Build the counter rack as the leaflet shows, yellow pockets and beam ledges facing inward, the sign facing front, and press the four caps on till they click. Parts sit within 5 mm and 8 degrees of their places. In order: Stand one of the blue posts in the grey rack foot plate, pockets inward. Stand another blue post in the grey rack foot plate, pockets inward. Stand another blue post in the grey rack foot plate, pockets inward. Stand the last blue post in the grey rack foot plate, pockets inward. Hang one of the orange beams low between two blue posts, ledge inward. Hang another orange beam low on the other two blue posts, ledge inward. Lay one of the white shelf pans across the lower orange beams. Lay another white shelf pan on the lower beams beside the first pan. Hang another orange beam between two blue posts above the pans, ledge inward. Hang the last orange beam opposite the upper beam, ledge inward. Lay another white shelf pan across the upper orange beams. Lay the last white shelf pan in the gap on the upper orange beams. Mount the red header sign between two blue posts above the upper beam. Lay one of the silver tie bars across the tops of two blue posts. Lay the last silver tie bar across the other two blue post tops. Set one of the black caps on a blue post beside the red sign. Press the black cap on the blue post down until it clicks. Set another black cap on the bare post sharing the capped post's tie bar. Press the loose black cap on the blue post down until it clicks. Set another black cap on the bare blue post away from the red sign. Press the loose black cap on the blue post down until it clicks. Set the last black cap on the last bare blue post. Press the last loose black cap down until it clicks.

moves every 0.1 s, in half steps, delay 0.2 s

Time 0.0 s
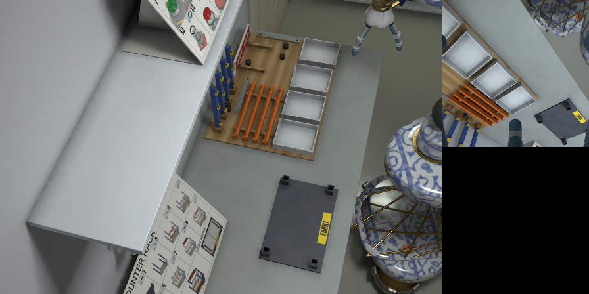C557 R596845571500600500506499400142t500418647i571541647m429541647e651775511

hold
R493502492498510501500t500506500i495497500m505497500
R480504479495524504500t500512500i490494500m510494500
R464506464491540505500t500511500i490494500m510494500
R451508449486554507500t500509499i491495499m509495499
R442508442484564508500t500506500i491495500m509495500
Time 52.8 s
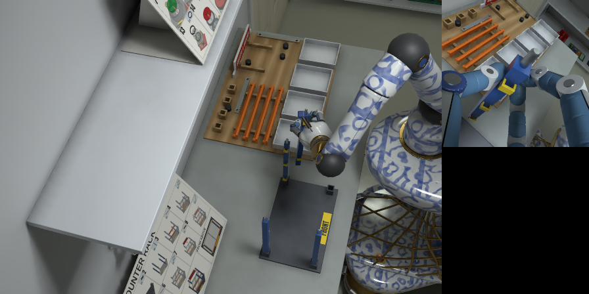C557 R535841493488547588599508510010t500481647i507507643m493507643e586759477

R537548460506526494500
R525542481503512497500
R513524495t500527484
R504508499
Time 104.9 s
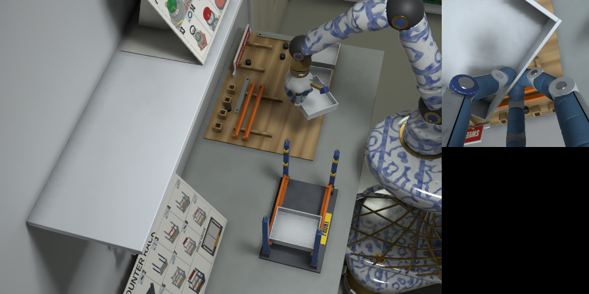C557 R532869532499600499406499465000t500492646i505505646m494505646e592757513

R474412433497570499500
R473420423497572499500
R475434411496572499500
R477448404496570499500
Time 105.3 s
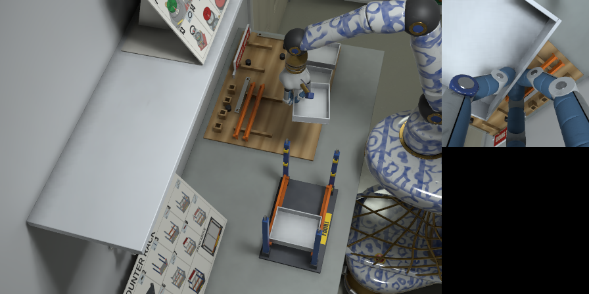C557 R527849519499600498402499518000t500492646i505505646m494505646e599752503

R484466400497570497500
R492486399497572497500
R504506401496572499500
R511524405496572499500
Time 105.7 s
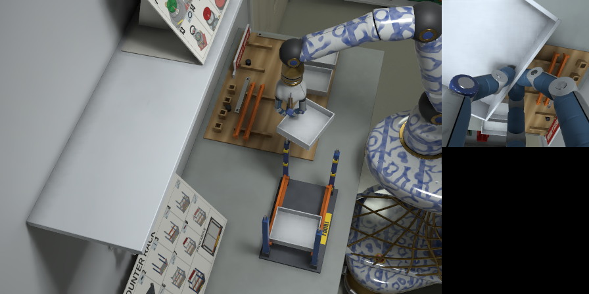C557 R523840500499600498420501560000t500492646i505505646m494505646e601751497

R519540413495572498500
R524556422495572498500
R531572436495570498500
R535588454495568498500
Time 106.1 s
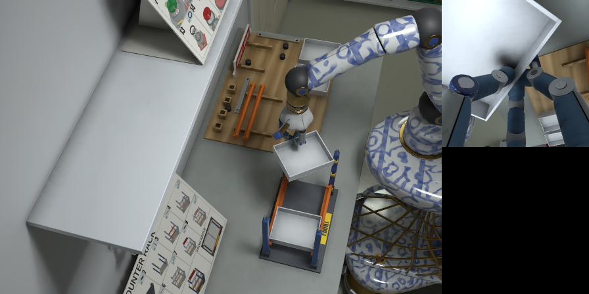C557 R525846478499600496469503595000t500492646i505505646m494505646e601751492

R532600476497560499500
R527602497497548499500
R522590507497534499500
R514572510498520501500
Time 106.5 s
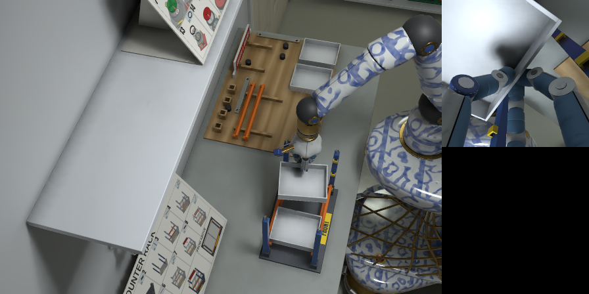C557 R532864469498600496512505599000t500492646i505505646m494505646e597753488

R508560510500508500500
R503554509500502500500
R503552508
R502546506
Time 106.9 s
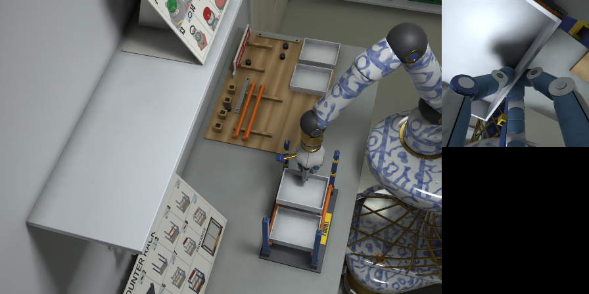C557 R535882471498600495529505596000t500492646i505505646m494505646e588757486

R501534504
hold
hold
hold
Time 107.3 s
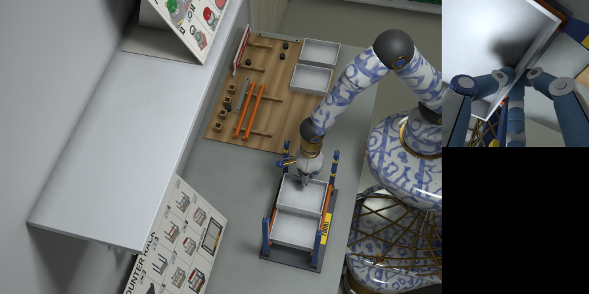C557 R535891472498600495529505596000t500492646i505505646m494505646e582761485

R501500502
R505500507499500503500
R506500511499500504500
R506500511501500504500
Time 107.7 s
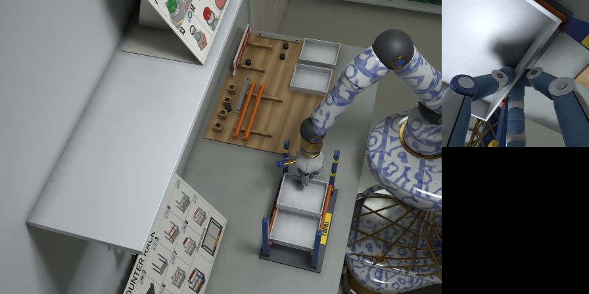C557 R536891473498600495529505596000t500492646i505505646m494505646e581761485

R503502509501500504500
R503502509501500504500
R505502509
R504506505
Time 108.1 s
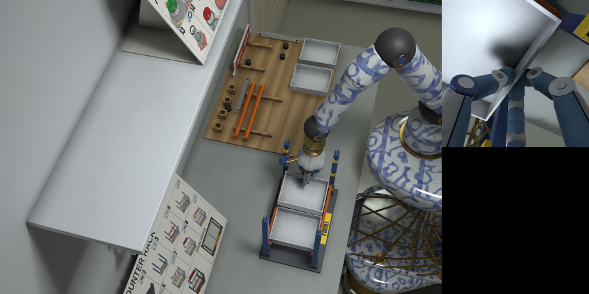C557 R537892474495600496529506596000t500492646i505505646m494505646e583760486

R501510502
R500512500
R500510500
R500510500
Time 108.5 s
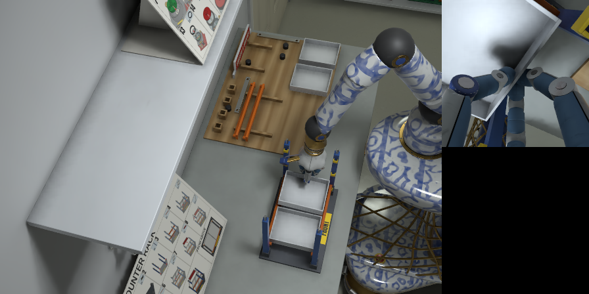C557 R537893476494600496529505596000t500492646i505505646m494505646e582760486

R500510500
R504510499
R506508498
R503506497
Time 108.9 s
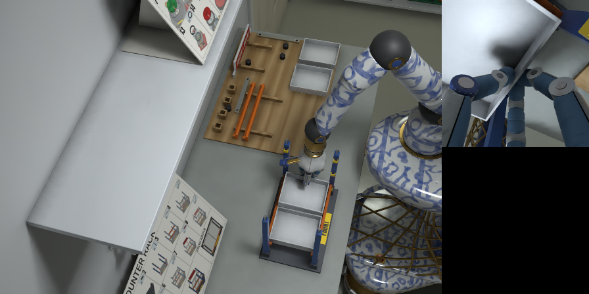C557 R537896476494600496529505596000t500492646i505505646m494505646e580762486

R499508496499500498500
R497508497498500494500
R497510499498500494500
R496510501498500494500
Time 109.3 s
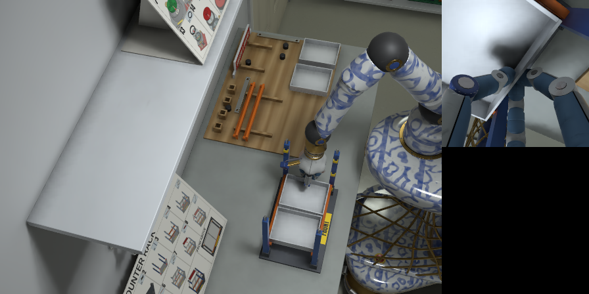C557 R538897475495600496529505596000t500492646i505505646m494505646e579763485

R498510501
R500510500
R500506500
hold
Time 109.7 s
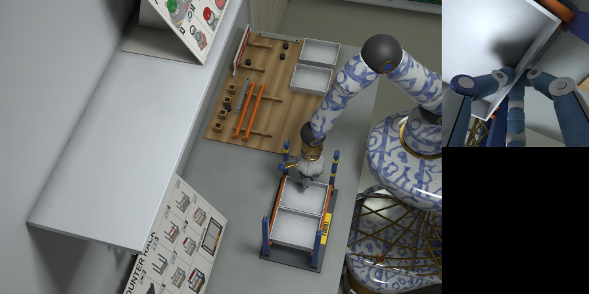C557 R537900475499600495529505596000t500492646i505505646m494505646e575765486

hold
hold
R500500500
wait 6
Ri478485481m524484480
Rt500515491i485489487m517488487
Rt500505498i497497497m504496497
Rt500499500i503500500m497500500
Rt500499500i503500500m496501500
R500500500t500498499i504500500m496500500
Rt500498499i504501500m496501500
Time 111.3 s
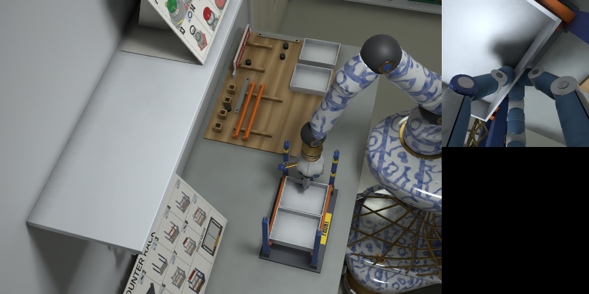C557 R537900475499600495529505596002t500490647i506506646m493505646e575765486

Rt500494499i507503500m493503500
Rt500492500i508503500m493503500
Rt500495501i506502501
Ri503501501
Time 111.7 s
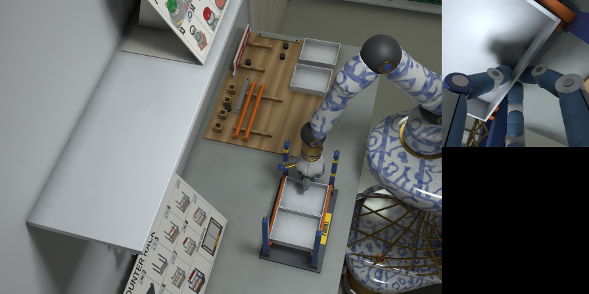C557 R537900475499600495529505596011t500487646i511507646m489507646e575765486

R500496500
R500478500
R501456504t500497499i502501500m498501500
R507436508500496500500
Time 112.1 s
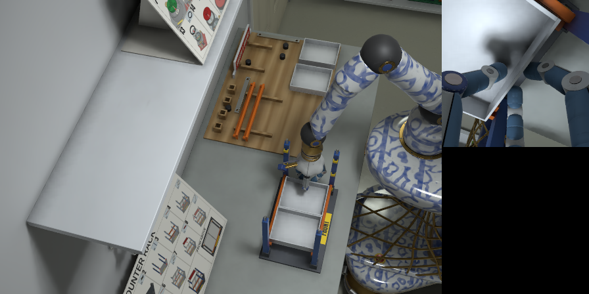C557 R537900475499600495529505596022t500481647i516509646m483509646e575765486

R510420518500488500500t500498500
R517408532502480499500
R523406549502472499500
R525424565502466499500
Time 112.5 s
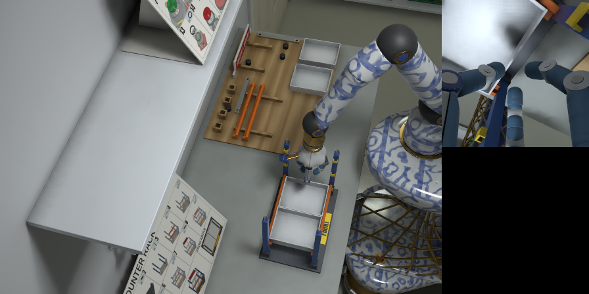C557 R538887477498600495525506597026t500479646i518510647m482510646e586758488

R517452581503462501500
R492480594503456501500
R466500603504452499500
R446512606504454499500
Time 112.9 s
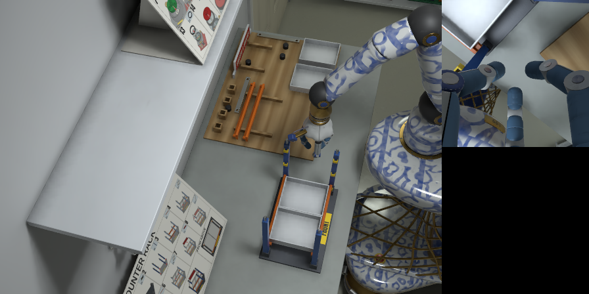C557 R543872488499600495505505600026t500479647i518510647m482510646e602751494

R434514601504456501500
R427516595503458501500
R424520592503458501500
R421524591503456503500
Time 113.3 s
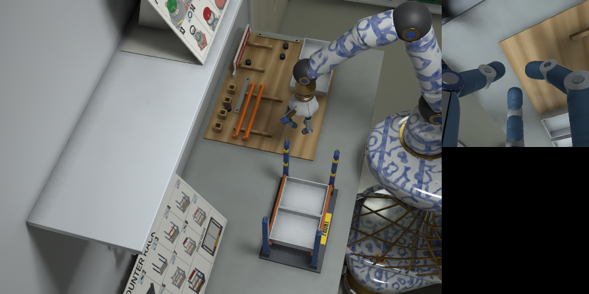C557 R532872512500600496467503594026t500479647i518510647m482510646e592755502

R423526590503454503500
R425532589504452501500
R427540589504450501500
R430552586503444503500
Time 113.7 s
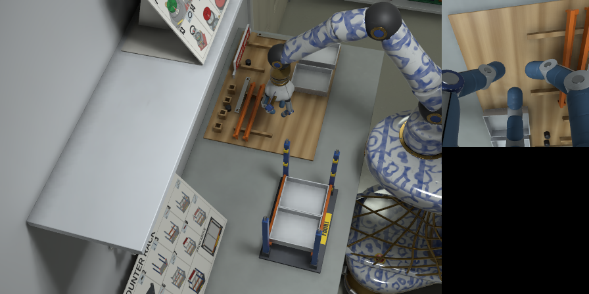C557 R516877532501600497438503578026t500479647i518510647m482510646e578766514

R438562579503442503500
R453572559503448503500
R468576536503458501500
R483566517503476501500
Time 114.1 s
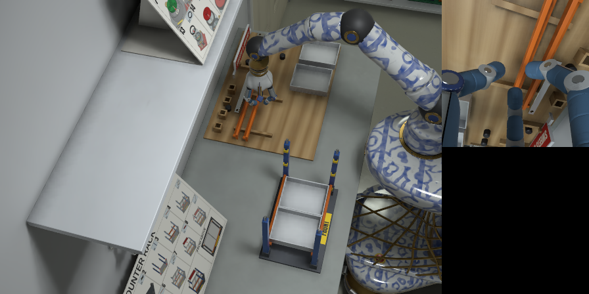C557 R502888551502600499412502547026t500479647i518510647m482510646e566784527

R493552505
R499528498
R499508498
hold
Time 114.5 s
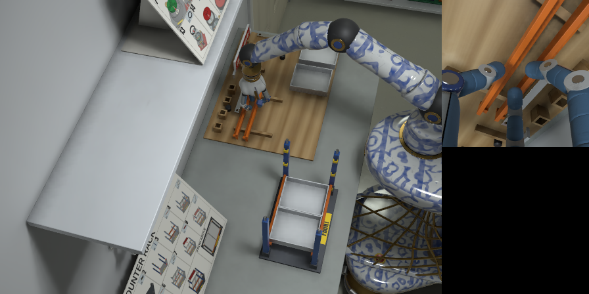C557 R497902556502600500404502529026t500479647i518510647m482510646e561796531

hold
R501510502
R499520504
R499524504
